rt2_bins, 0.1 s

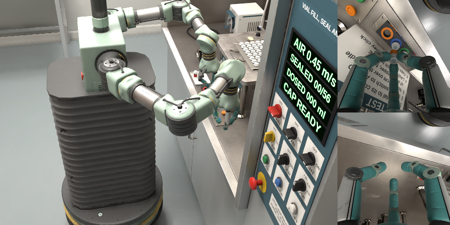R 449 -372 125, 0 0 -100, 26 96 0, 34, tips 0 -25 147, 22 13 147, -22 12 147. L 491 -65 92, 15 1 -99, -97 20 -14, 14, tips 0 15 146, 13 -7 146, -13 -8 146. Base. Camera -29 -1459 1093, 18 76 -62, 98 -22 1

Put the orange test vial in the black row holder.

0 128 128 128 128 128 128 195 128 128 128 128 128 128 128 128 128 128 122 122 128 127 126 255 128 128 128 128 128 128 128 128 128 128 128 128
